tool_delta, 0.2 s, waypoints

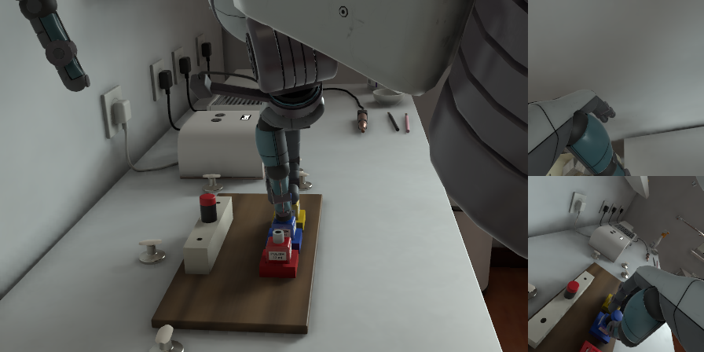R 11 320 762, 0 100 3, 7 -3 100, 14, tips 21 41 153, 34 75 154, 9 75 154. L -244 99 523, 0 100 0, 97 0 23, 119, tips 22 14 152, 30 -130 154, 6 -130 154. Camera 408, -2 35 93, 100 4 0

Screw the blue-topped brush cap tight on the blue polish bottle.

R501500501500498536486t502517495i499492498m500493497 L500500500
